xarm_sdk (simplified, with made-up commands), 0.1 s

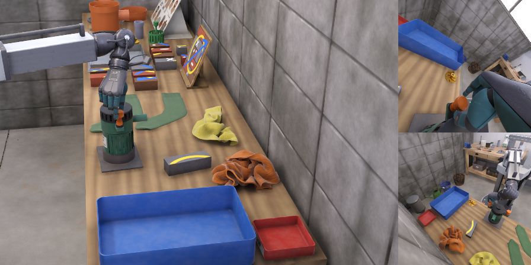R 678 237 214, -1 0 -100, -19 -98 0, 19, tips 15 21 121, 15 74 123, 6 36 87, -8 31 78, -18 32 70. Base. Camera 981 -1387 990, -2 89 -46, 100 3 1
arm.set_servo_cartesian([678.4, 236.9, 214.1, 179.8, 0.5, -10.7])
arm.set_gripper_position(171)
arm.move_thumb(15.1, 21.4, 121.5)
arm.move_index(14.9, 73.8, 123.0)
arm.move_middle(5.9, 36.3, 86.7)
arm.move_ring(-8.4, 31.2, 78.5)
arm.move_little(-18.3, 32.2, 70.3)
base.move(0.0, 0.0, 0.0)

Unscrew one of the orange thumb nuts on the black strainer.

arm.set_servo_cartesian([678.5, 237.1, 214.2, 179.8, 0.6, -10.9])
arm.set_gripper_position(104)
arm.move_thumb(15.1, 27.4, 122.1)
arm.move_index(14.9, 67.9, 123.0)
arm.move_middle(5.8, 36.2, 86.2)
arm.move_ring(-8.3, 31.0, 77.7)
arm.move_little(-17.8, 32.5, 70.2)
base.move(0.0, -0.1, 0.0)
